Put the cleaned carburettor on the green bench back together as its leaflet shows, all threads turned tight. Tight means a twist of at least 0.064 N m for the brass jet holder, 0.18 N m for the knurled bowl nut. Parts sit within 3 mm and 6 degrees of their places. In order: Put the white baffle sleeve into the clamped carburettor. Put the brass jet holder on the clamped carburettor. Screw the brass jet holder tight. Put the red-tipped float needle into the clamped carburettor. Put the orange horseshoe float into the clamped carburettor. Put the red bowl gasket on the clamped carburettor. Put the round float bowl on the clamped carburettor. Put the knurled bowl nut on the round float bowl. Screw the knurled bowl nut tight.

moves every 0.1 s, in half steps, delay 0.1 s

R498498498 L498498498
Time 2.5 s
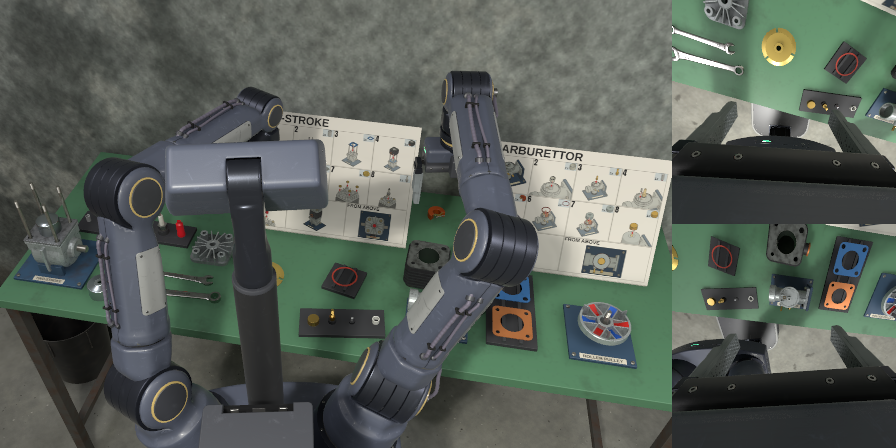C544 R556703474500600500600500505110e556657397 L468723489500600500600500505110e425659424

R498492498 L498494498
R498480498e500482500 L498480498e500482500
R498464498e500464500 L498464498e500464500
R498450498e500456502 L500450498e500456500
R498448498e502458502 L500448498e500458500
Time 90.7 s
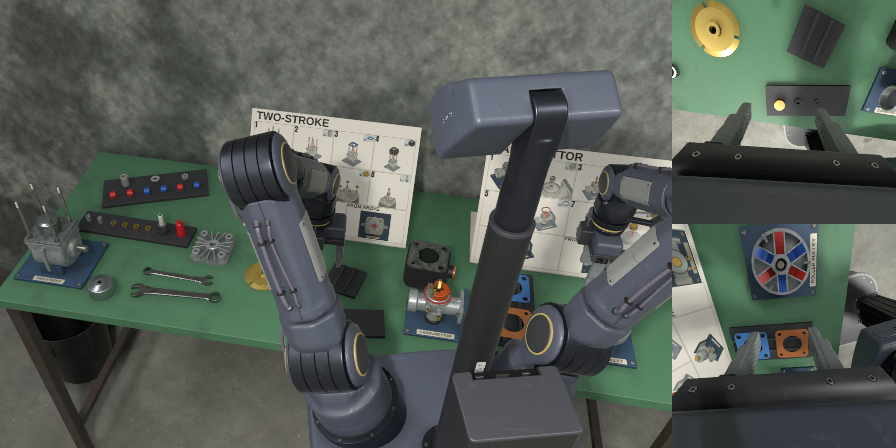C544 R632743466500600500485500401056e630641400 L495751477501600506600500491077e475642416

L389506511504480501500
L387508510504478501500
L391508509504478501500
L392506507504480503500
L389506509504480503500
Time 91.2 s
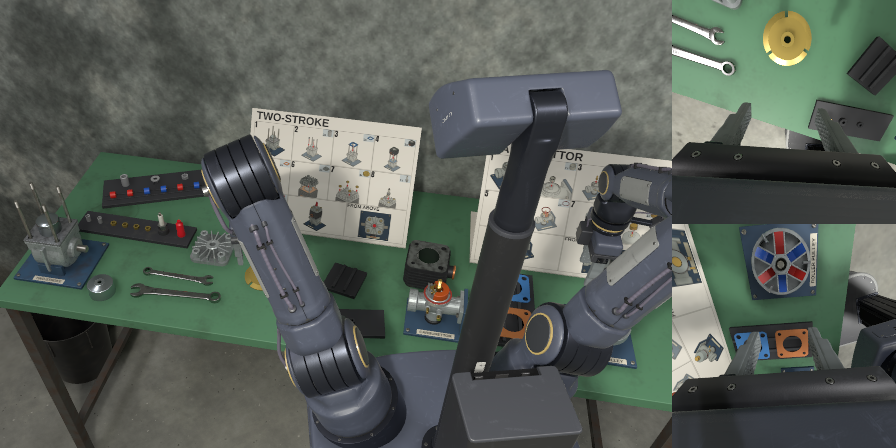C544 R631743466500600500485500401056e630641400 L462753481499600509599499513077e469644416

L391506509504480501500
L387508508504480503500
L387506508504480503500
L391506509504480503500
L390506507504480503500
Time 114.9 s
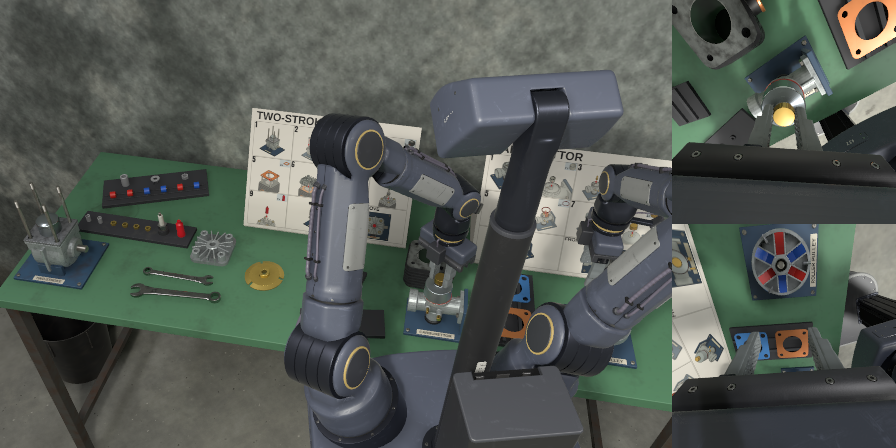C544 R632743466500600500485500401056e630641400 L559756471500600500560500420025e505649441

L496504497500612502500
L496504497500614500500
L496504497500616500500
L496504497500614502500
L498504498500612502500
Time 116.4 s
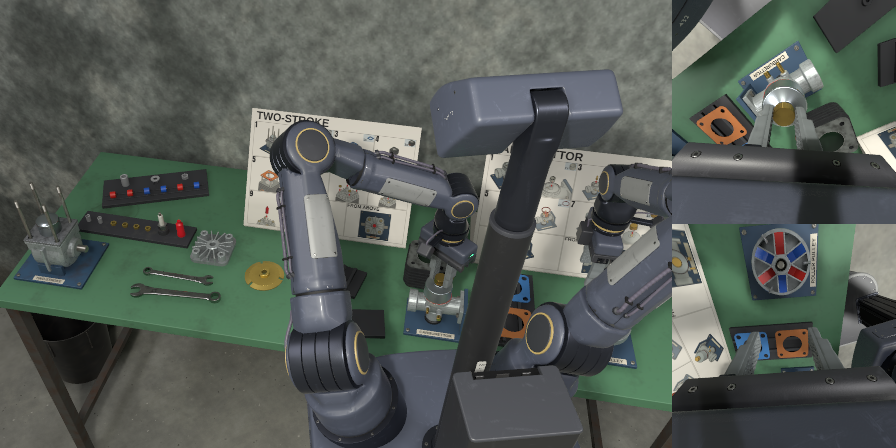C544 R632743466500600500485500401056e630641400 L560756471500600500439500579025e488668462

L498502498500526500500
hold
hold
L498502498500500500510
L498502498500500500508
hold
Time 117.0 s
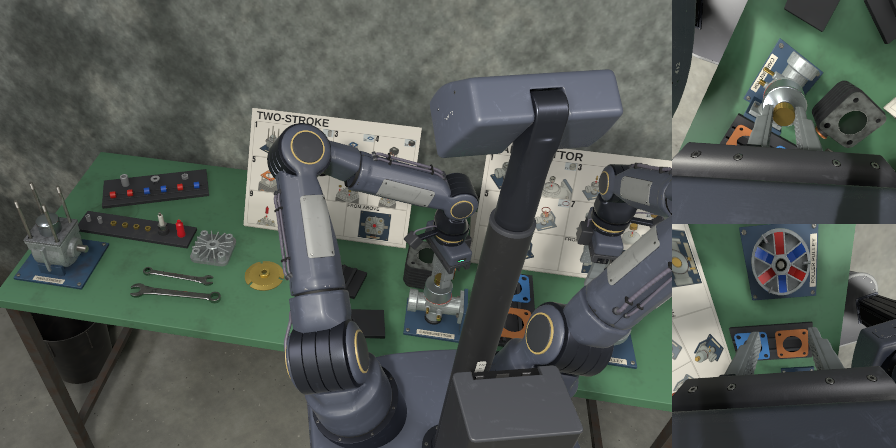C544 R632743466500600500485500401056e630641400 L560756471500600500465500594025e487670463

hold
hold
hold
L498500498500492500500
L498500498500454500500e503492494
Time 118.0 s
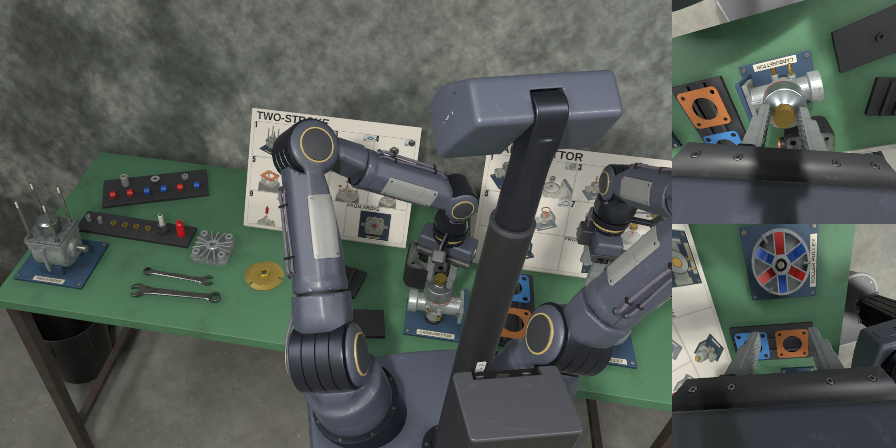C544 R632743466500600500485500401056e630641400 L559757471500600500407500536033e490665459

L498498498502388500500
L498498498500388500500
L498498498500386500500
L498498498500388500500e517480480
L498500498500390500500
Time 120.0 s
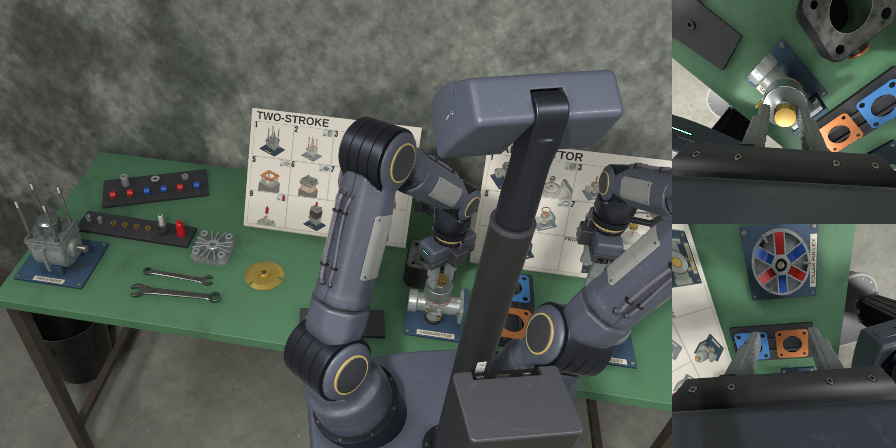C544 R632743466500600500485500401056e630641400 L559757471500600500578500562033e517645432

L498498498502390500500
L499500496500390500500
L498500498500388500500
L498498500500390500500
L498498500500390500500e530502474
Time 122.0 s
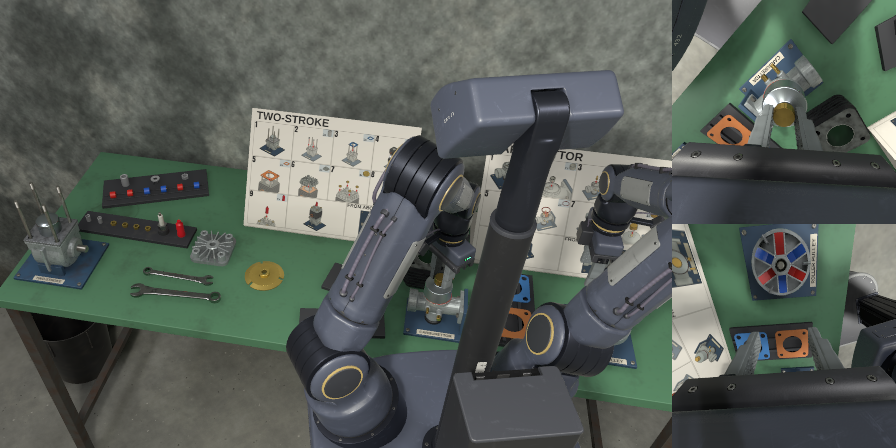C544 R632743466500600500485500401056e630641400 L560757471500600500451500587025e533646420

L498500498500612500500
L499500496500614500500
L499500496500614500500
L499500496500612500500
L497500495500610500500
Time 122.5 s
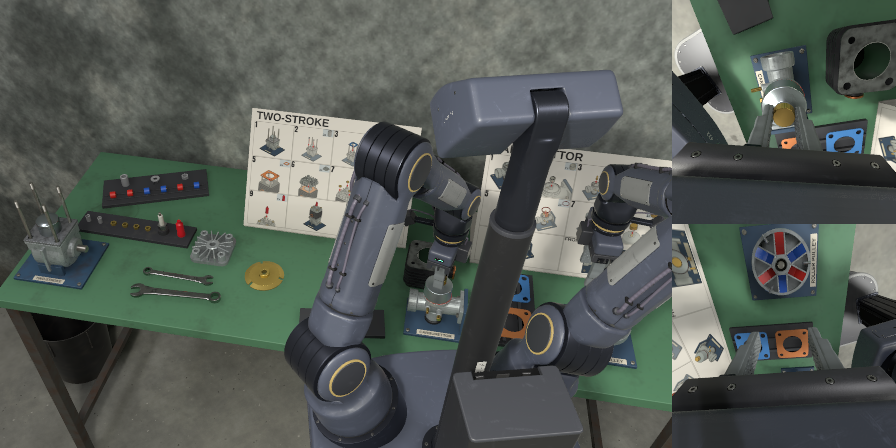C544 R632743466500600500485500401056e630641400 L559757471500600500550500586025e523645427

L497500495500614500500
L497500495500612502500
L497500495500612502500
L497500495498612500500
L496500497498612500500
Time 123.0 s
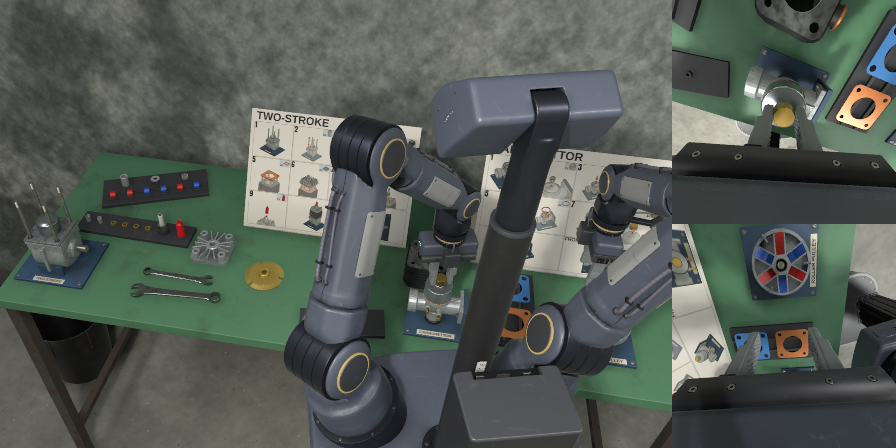C544 R632743466500600500485500401056e630641400 L559757471500600501600500500025e514646434

L496500497500612502500
L496500497500612502500
L496500497500612502500
L496500497500610500500
L496500497500612500500
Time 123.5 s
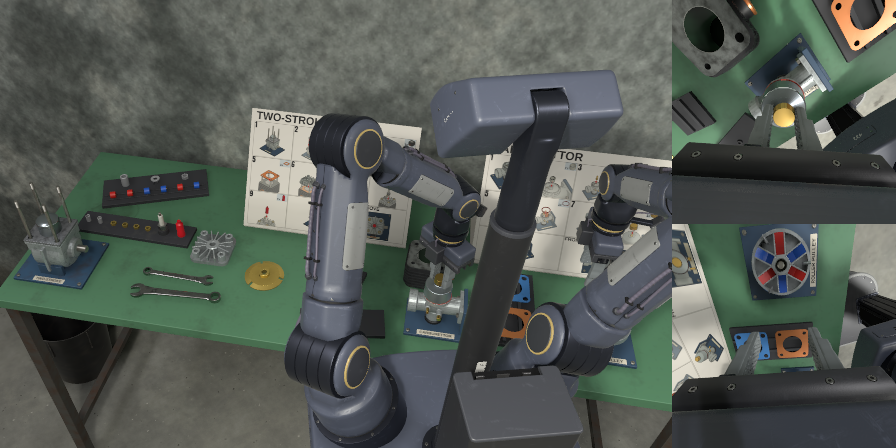C544 R632743466500600500485500401056e630641400 L559757471500600500551500414025e506649441

L496498497500612502500
L496498497500612502500
L496498497500612500500
L496498497500612500500
L498498498500610500500
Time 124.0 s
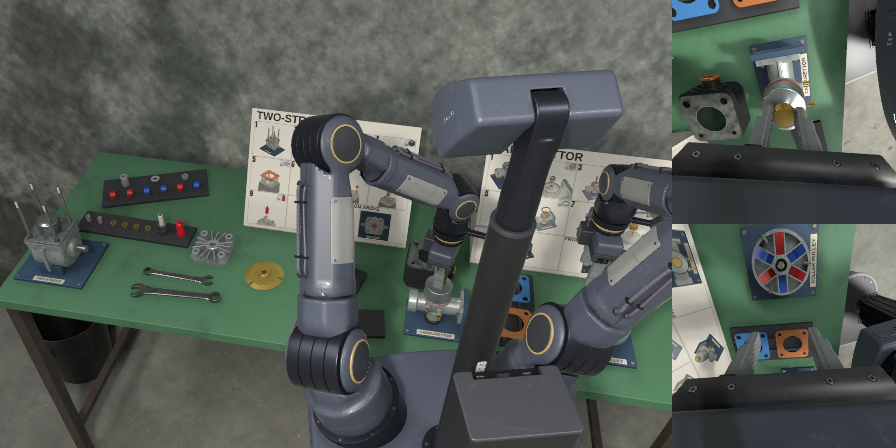C544 R632743466500600500485500401056e630641400 L559757471500600500451500413025e499654448

L498498498500612500500
L498498498500612500500
L498498498500614500500
L498498498500612500500
L498498498500612500500
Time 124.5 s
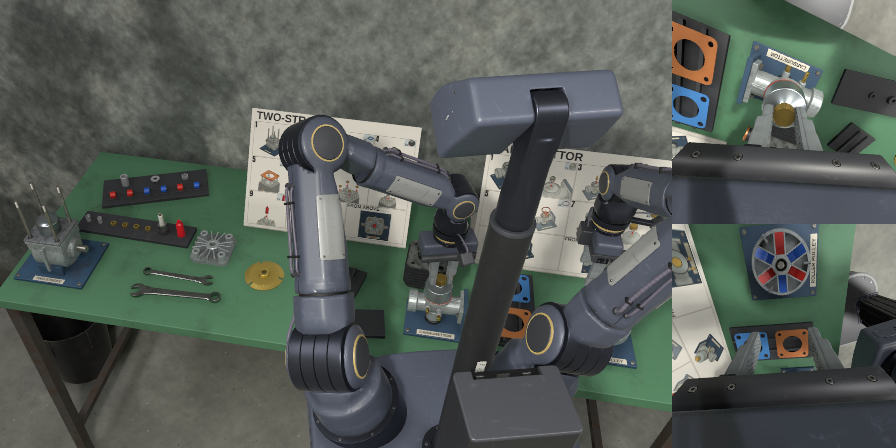C544 R632743466500600500485500401056e630641400 L559757471500600500400500499025e493660455

L498498498500610500500
L498498498500612500500e480534527
L499498496500610500500
L499498496500604500500
L498498498500566500500
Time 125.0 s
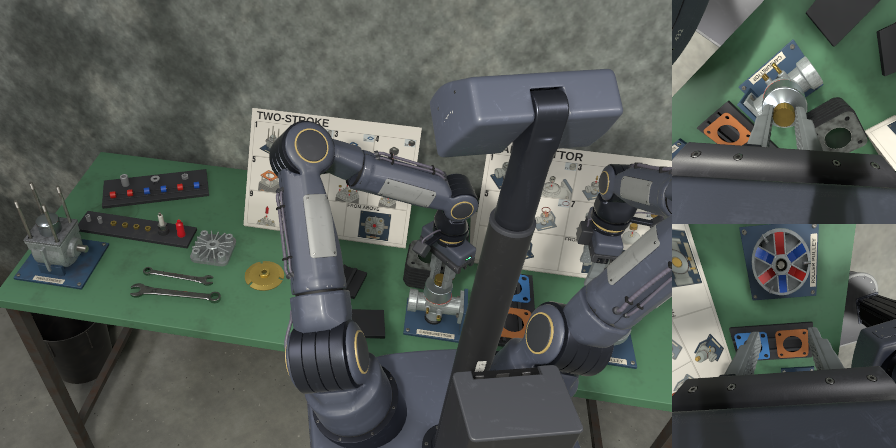C544 R632743466500600500485500401056e630641400 L559757471500600500447500585025e488668462

L498498498500524500500
hold
hold
L498498498500500500510
L498498498500500500508
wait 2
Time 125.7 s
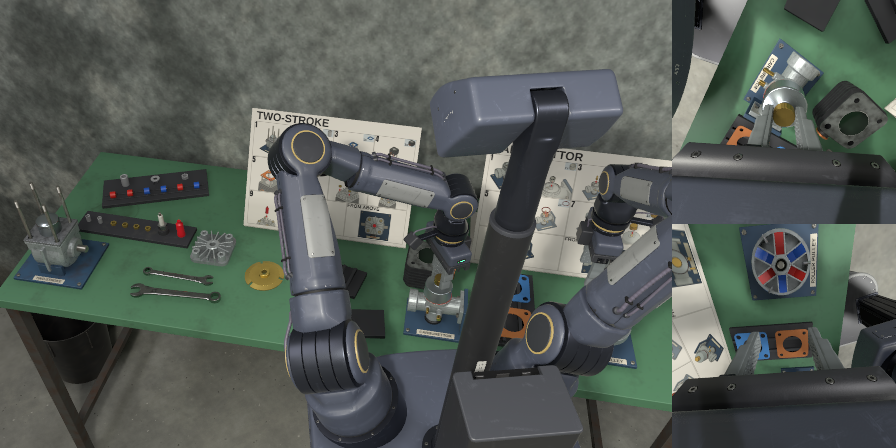C544 R632743466500600500485500401056e630641400 L559757471500600500465500594029e487671463

L498498498500474500500
L498498498500430500500
L498498498500400500500
L498498498500392500500
L498500500502388500500
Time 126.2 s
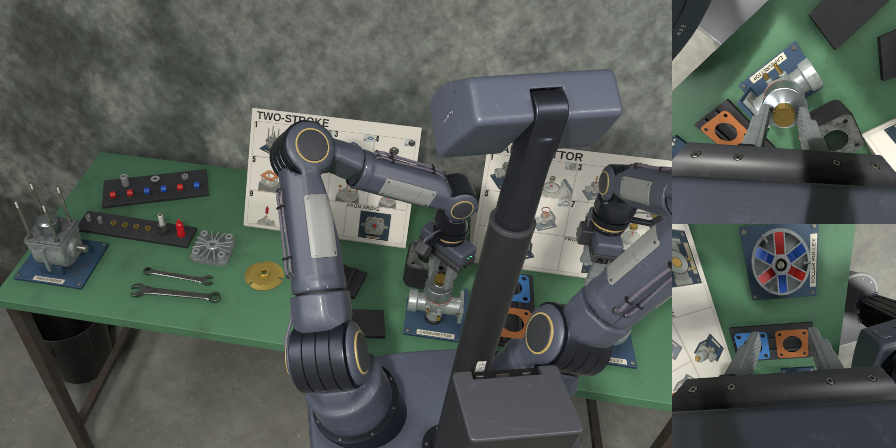C544 R632743466500600500485500401056e630641400 L559757471500600500429500570033e489667461

L498500500502388500500e517476480
L498498498500388500500
L498498498500388500500
L498498498500390500500
L498498498500390500500
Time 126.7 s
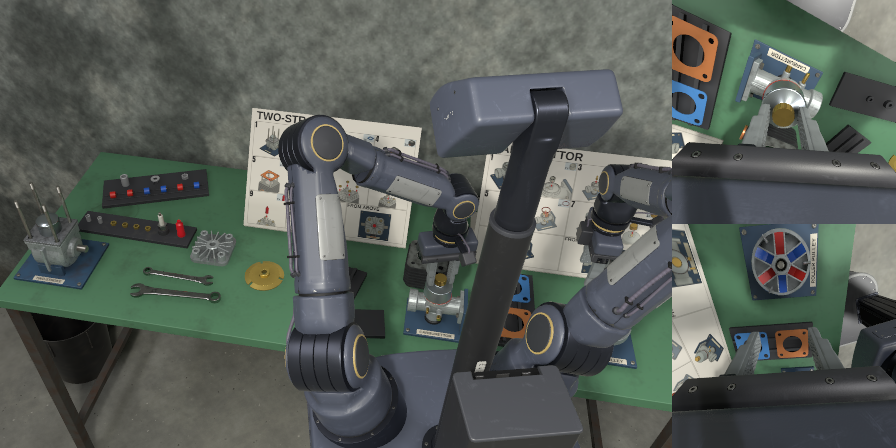C544 R632743466500600500485500401056e630641400 L559757471500600500404500473033e494659455

L498498498500390500500
L498498498502388500500
L498498498502390500500
L498498498500386498500
L498500498500386498500
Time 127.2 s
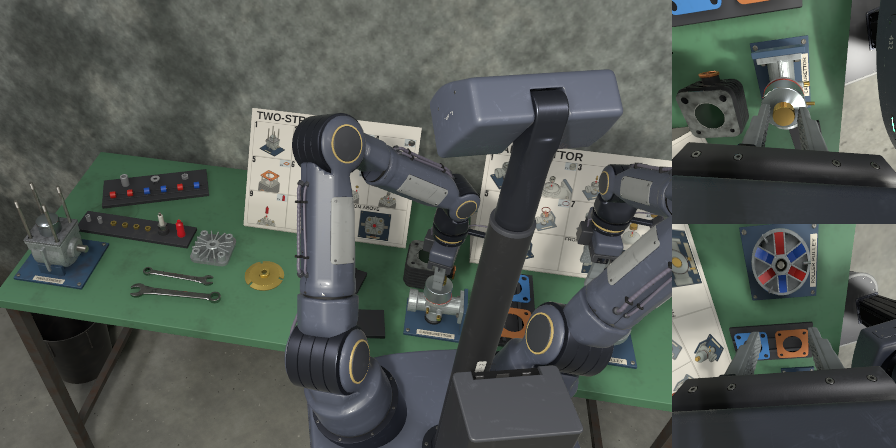C544 R632743466500600500485500401056e630641400 L559757471499600500473500404033e500653448

L496500497500388500500
L499498496500390500500
L499498496500390500500
L498498498500388500500
L498498498500388500500
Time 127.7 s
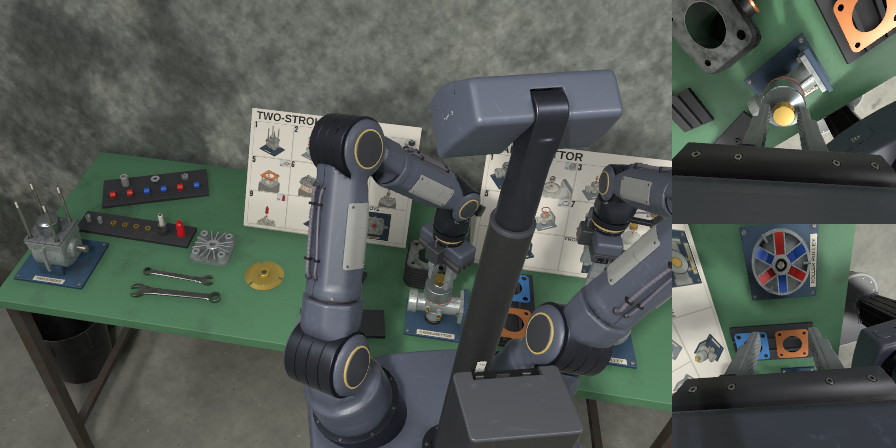C544 R632743466500600500485500401056e630641400 L559757471500600500570500429033e507648440

L500498498500386500500
L500500498500386500500
L498500498500388500500
L498498498502388500500
L498498498502388498500
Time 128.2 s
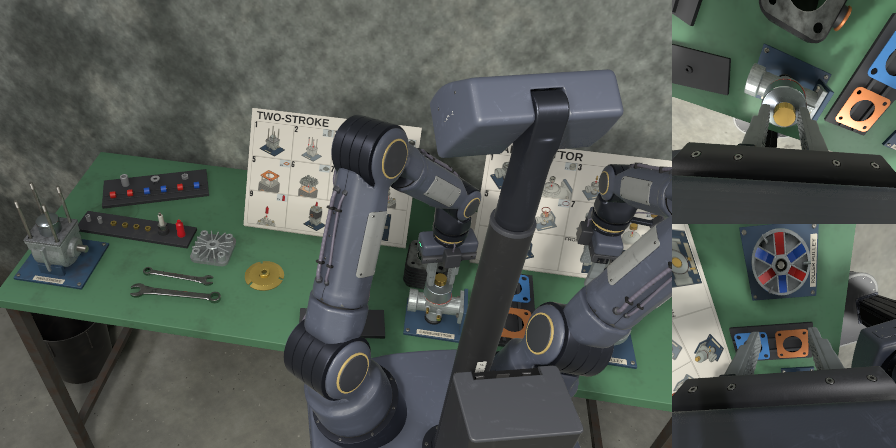C544 R632743466500600500485500401056e630641400 L559757471499600500597501524033e515646434

L500498498500388498500
L498500498500388500500
L498500498500388500500
L498498498500388500500
L498498500500388500500
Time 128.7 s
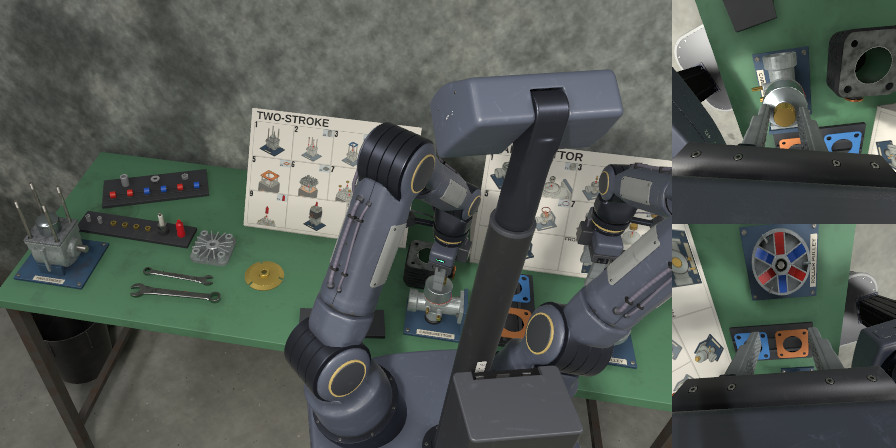C544 R632743466500600500485500401056e630641400 L559757471500600500528500596033e524645426

L498500500500390500500e532504475
L498500498502386500500
L498498498502412500500
L498498498500460500500
hold
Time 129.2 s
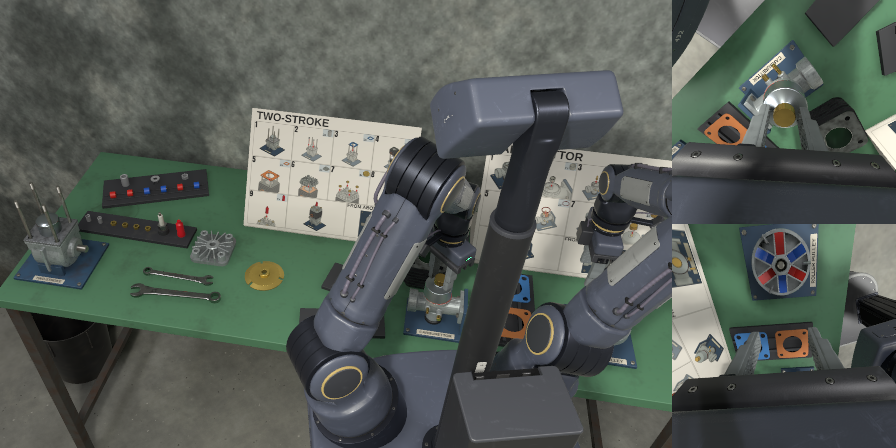C544 R632743466500600500485500401056e630641400 L560757471500600500436500577033e534646419

hold
hold
L498498498500500500467
hold
hold
hold
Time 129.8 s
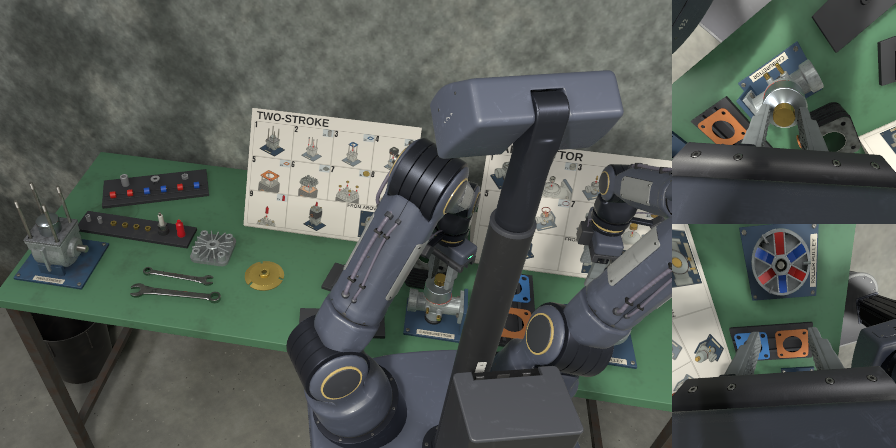C544 R632743466500600500485500401056e630641400 L559757471500600500432500574031e534646419

hold
hold
L498500498502526500500
L498500498500570500500
L498500498500600500500
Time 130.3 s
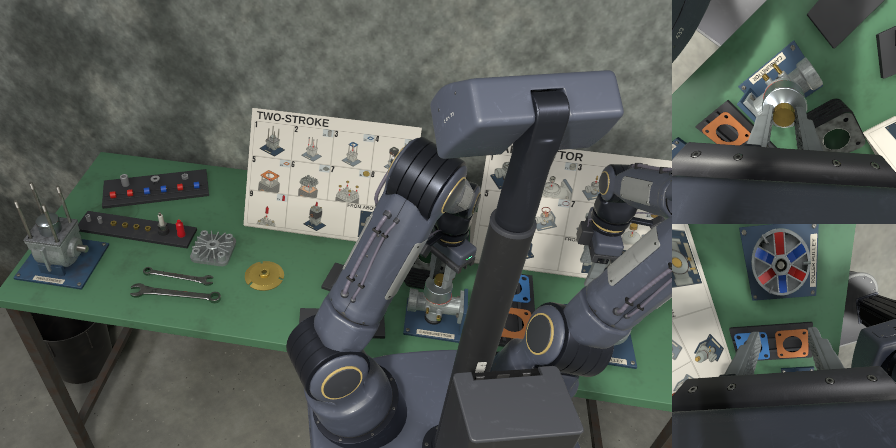C544 R632743466500600500485500401056e630641400 L559757471499600500444500583025e534646419

L498500498500610498500
L498500498500612500500
L499500496500612500500
L499500496500614500500
L499500496500610500500
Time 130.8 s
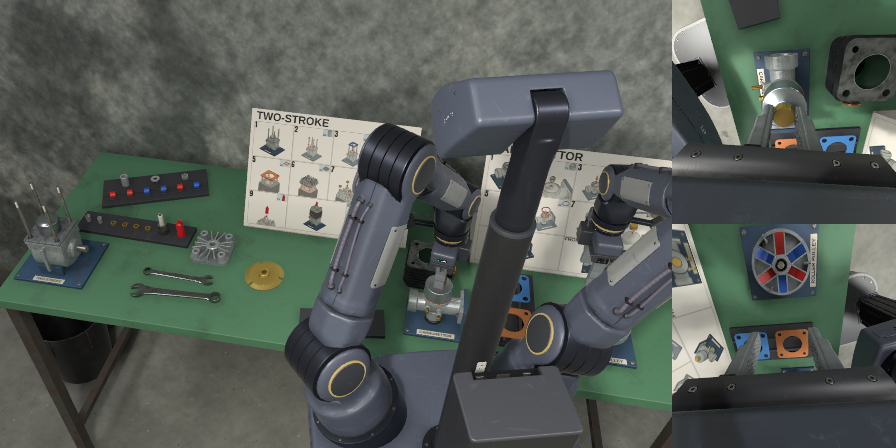C544 R632743466500600500485500401056e630641400 L559757471500600500542500591025e524645426

L499500496498610500500
L499500496498614500500
L499498496500614500500
L497498495500612500500
L497498495498610500500
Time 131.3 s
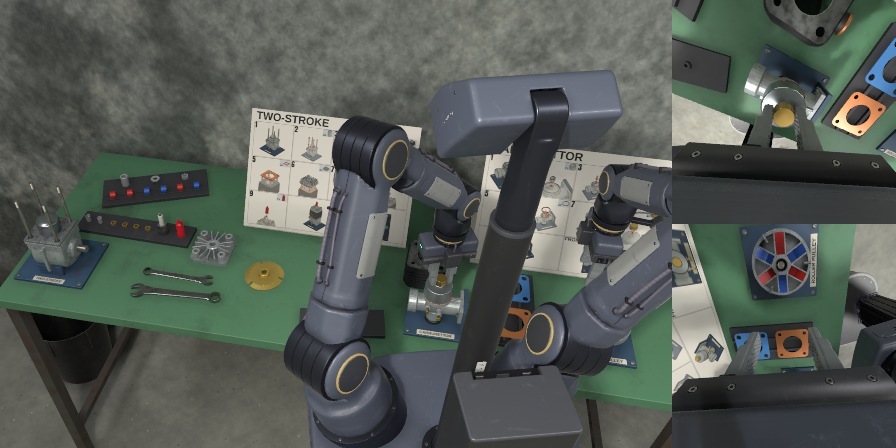C544 R632743466500600500485500401056e630641400 L559757471500600501599500510025e515646433

L497498495498612502500
L497498495500612502500
L497498495500610500500
L497498495500610502500
L496498497500610502500
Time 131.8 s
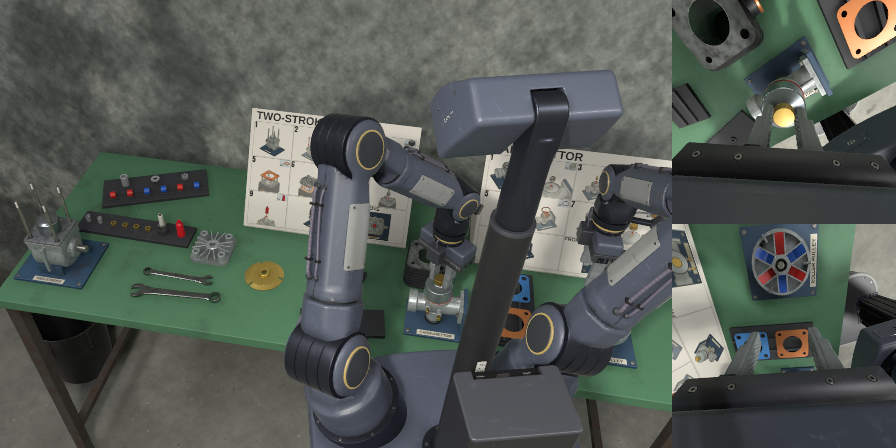C544 R632743466500600500485500401056e630641400 L560757471500600500559500420025e507649441

L496498497500614502500
L496498497500614500500
L496498497500610500500
L496498497500612500500e471524530
L496498497500610502500
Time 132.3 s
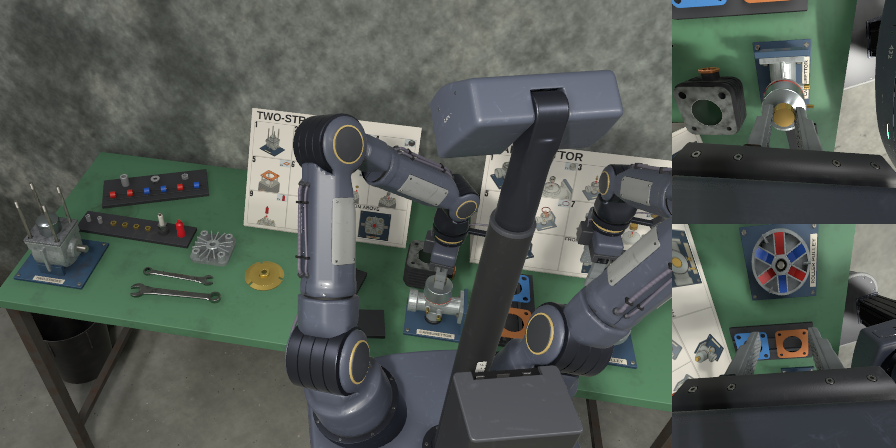C544 R632743466500600500485500401056e630641400 L560757471500600500460500408025e500653448

L496498497500610500500
L496498497500614500500
L496498497500614500500
L498498500500612500500
L498498498500610500500
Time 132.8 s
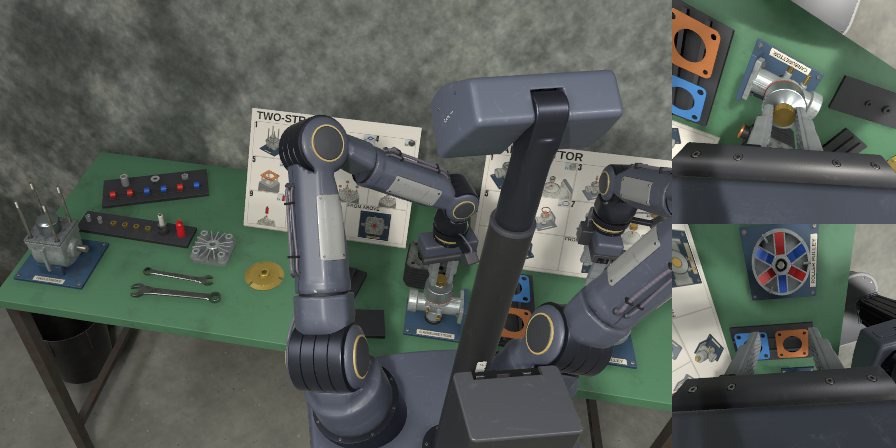C544 R632743466500600500485500401056e630641400 L559757471500600500401500488025e493660455

L498498498500612500500
L498498498500612500500
L498498498500610500500
L498498498500614500500
L498498498500588500500
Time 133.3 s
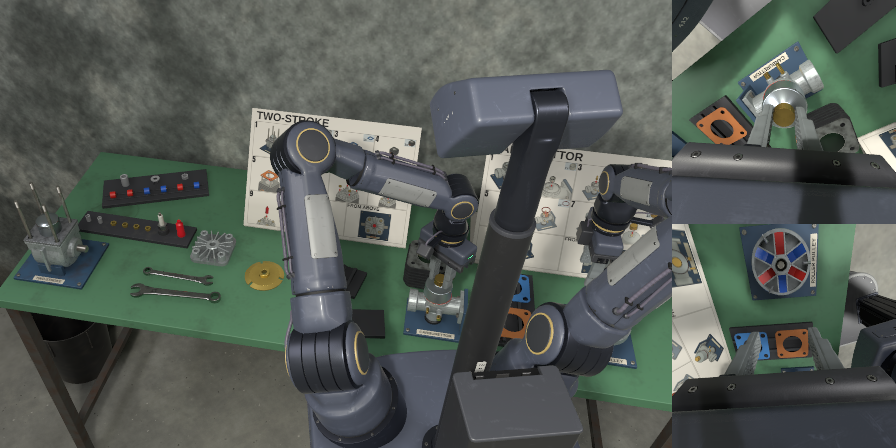C544 R632743466500600500485500401056e630641400 L559757471500600500439500579025e488667461

L498498498500542500500
hold
hold
L498498498500500500510
L498498498500500500508
